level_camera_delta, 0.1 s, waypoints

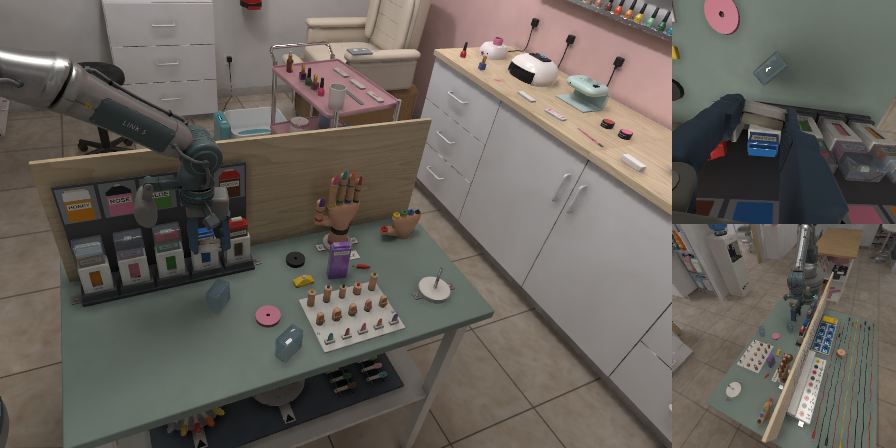R -221 722 771, -7 100 3, -96 -6 -29, 49. Base. Camera 878, 7 63 77, 99 -12 0

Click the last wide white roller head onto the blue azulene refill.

R480480540501490501490 B500499500
